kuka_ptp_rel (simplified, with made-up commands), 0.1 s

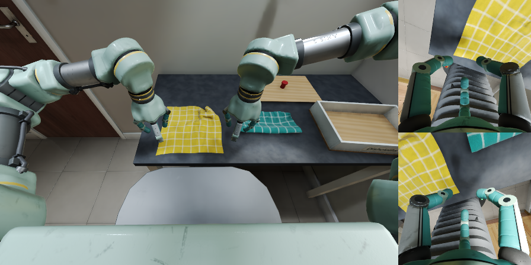R joints 115 33 -114 124 -102 84 21, 396 -131 879, 0 0 -100, -78 -63 0, 52, tips 0 -34 147, 29 17 146, -29 17 147. L joints 87 37 -78 125 -129 123 8, 393 143 880, 0 -1 -100, 80 -60 0, 52, tips 0 34 147, 30 -17 147, -29 -17 147. Torso joints 254. Base. Camera 99 4 1279, 58 -1 -81, -1 -100 0

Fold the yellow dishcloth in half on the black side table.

R: PTP_REL {A1 0.00, A2 0.10, A3 -0.02, A4 0.03, A5 -0.01, A6 -0.02, A7 -0.05}
R: GRIP(51.8)
L: PTP_REL {A1 0.03, A2 -0.10, A3 -0.02, A4 -0.03, A5 -0.01, A6 0.04, A7 0.05}
L: GRIP(52.1)
SET_base({forward 0.0, left 11.2, turn_left 0.03})
